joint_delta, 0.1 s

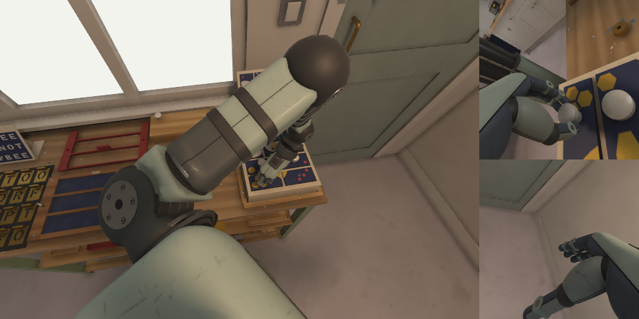R joints 153 -12 -61 123 -57 -9 -17, 429 -358 359, 0 0 -100, 100 0 0, 81, tips 13 -10 103, 18 89 104, 3 90 105, -11 90 102. L joints 118 -11 -14 99 -28 -55 -165, 374 209 103, 1 -1 -100, 100 -1 1, 23, tips 13 -21 104, 20 -56 105, 6 -57 105, -9 -36 47. Torso joints 794. Base. Head 47 58. Camera 101 49 712, 36 38 -85, 73 -69 0

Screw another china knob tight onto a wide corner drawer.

R500499500500500500501500 L499512504497501499515501t500501500i500499500m500499500r500500500 B500500500 E500500
